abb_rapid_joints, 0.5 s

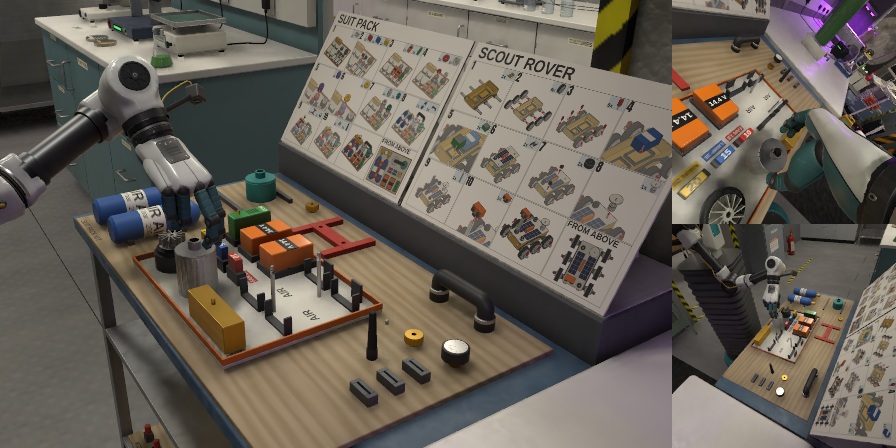R joints 20 0 91 -40 -110 82, 434 -336 97, 0 0 -100, -11 -99 0, 67, tips 14 6 124, 24 88 126, 7 87 125, -10 41 65, -22 40 58. Torso joints 445. Base. Camera -200 -1060 535, 73 54 -42, 59 -80 0
MoveAbsJ [19.9,-0.1,91.0,-39.8,-110.3,82.1], vmax, fine, tool0;
g_MoveTo 66.5;
Set_thumb [14.4,6.1,124.0];
Set_index [24.0,87.8,125.6];
Set_middle [6.7,87.5,125.1];
Set_ring [-9.8,40.6,65.1];
Set_little [-21.8,39.8,58.2];
Set_torso [444.8];
Set_base [0.0,0.0,0.0];

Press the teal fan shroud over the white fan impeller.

MoveAbsJ [22.9,1.0,88.7,-34.2,-97.1,62.9], vmax, fine, tool0;
Set_thumb [13.9,5.6,124.0];
Set_index [23.9,87.9,124.7];
Set_middle [6.7,87.4,125.1];
Set_ring [-9.8,40.6,65.6];
Set_little [-21.6,38.8,59.4];
Set_base [0.0,0.1,0.0];
